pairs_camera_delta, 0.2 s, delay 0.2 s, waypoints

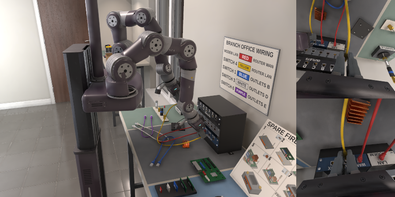R 287 194 1278, 47 73 49, -37 -34 86, 12. L 178 18 1358, 44 79 44, -26 -36 90, 12. Base. Camera 735, -2 -93 -38

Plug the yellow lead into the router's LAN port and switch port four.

R: position x=+8 y=-1 z=+1 rotation rx=+0.4 ry=-0.1 rz=-0.5 grip=-12 | L: position x=+1 y=+1 z=+0 rotation rx=+0.2 ry=+0.3 rz=-0.8 grip=-12 | base forward=+0 left=-1 turn_left=+0.0
